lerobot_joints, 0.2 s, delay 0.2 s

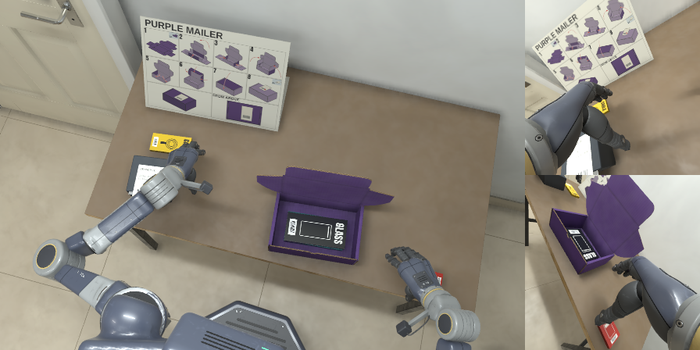R joints 104 70 -81 114 100 -68 -34, 379 -324 936, 11 9 -99, 76 63 14, 96, tips 15 -11 123, 21 102 125, 4 104 125, -13 105 122, -28 101 104. L joints 72 66 -83 112 45 -72 50, 498 267 900, 7 -12 -99, -98 -17 -5, 96, tips 16 11 123, 21 -104 125, 4 -104 125, -13 -104 122, -28 -103 103. Torso joints 520. Base. Camera 107 -60 2279, 30 10 -95, 31 -95 -1
{"right_j1.pos": 103.5, "right_j2.pos": 70.4, "right_j3.pos": -80.5, "right_j4.pos": 114.1, "right_j5.pos": 99.7, "right_j6.pos": -67.8, "right_j7.pos": -34.0, "right_grip.pos": 100, "right_thumb_x.pos": 15.3, "right_thumb_y.pos": -10.7, "right_thumb_z.pos": 123.4, "right_index_x.pos": 21.2, "right_index_y.pos": 102.4, "right_index_z.pos": 125.3, "right_middle_x.pos": 4.4, "right_middle_y.pos": 103.9, "right_middle_z.pos": 125.5, "right_ring_x.pos": -12.6, "right_ring_y.pos": 105.1, "right_ring_z.pos": 121.9, "right_little_x.pos": -27.5, "right_little_y.pos": 101.3, "right_little_z.pos": 103.9, "left_j1.pos": 71.6, "left_j2.pos": 65.8, "left_j3.pos": -83.5, "left_j4.pos": 112.3, "left_j5.pos": 45.1, "left_j6.pos": -71.7, "left_j7.pos": 49.7, "left_grip.pos": 100, "left_thumb_x.pos": 15.7, "left_thumb_y.pos": 10.5, "left_thumb_z.pos": 123.4, "left_index_x.pos": 20.9, "left_index_y.pos": -103.5, "left_index_z.pos": 125.0, "left_middle_x.pos": 3.9, "left_middle_y.pos": -104.1, "left_middle_z.pos": 125.3, "left_ring_x.pos": -12.6, "left_ring_y.pos": -104.3, "left_ring_z.pos": 121.8, "left_little_x.pos": -27.8, "left_little_y.pos": -103.2, "left_little_z.pos": 102.9, "t1.pos": 520.3, "forward.pos": 0.0, "left.pos": 0.0, "turn_left.pos": 0.0}

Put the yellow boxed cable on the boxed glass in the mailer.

{"right_j1.pos": 103.5, "right_j2.pos": 70.4, "right_j3.pos": -80.5, "right_j4.pos": 114.2, "right_j5.pos": 99.7, "right_j6.pos": -67.8, "right_j7.pos": -33.9, "right_grip.pos": 100, "right_thumb_x.pos": 15.3, "right_thumb_y.pos": -10.8, "right_thumb_z.pos": 123.9, "right_index_x.pos": 21.2, "right_index_y.pos": 104.2, "right_index_z.pos": 125.1, "right_middle_x.pos": 4.4, "right_middle_y.pos": 104.1, "right_middle_z.pos": 125.5, "right_ring_x.pos": -12.6, "right_ring_y.pos": 105.1, "right_ring_z.pos": 121.9, "right_little_x.pos": -27.8, "right_little_y.pos": 103.0, "right_little_z.pos": 103.5, "left_j1.pos": 69.5, "left_j2.pos": 69.8, "left_j3.pos": -80.3, "left_j4.pos": 93.4, "left_j5.pos": 53.5, "left_j6.pos": -65.2, "left_j7.pos": 34.7, "left_grip.pos": 100, "left_thumb_x.pos": 15.6, "left_thumb_y.pos": 11.5, "left_thumb_z.pos": 123.4, "left_index_x.pos": 21.0, "left_index_y.pos": -104.1, "left_index_z.pos": 125.1, "left_middle_x.pos": 4.0, "left_middle_y.pos": -103.9, "left_middle_z.pos": 125.3, "left_ring_x.pos": -12.6, "left_ring_y.pos": -104.4, "left_ring_z.pos": 121.7, "left_little_x.pos": -28.4, "left_little_y.pos": -103.9, "left_little_z.pos": 102.4, "t1.pos": 519.7, "forward.pos": 0.0, "left.pos": 0.0, "turn_left.pos": 0.0}
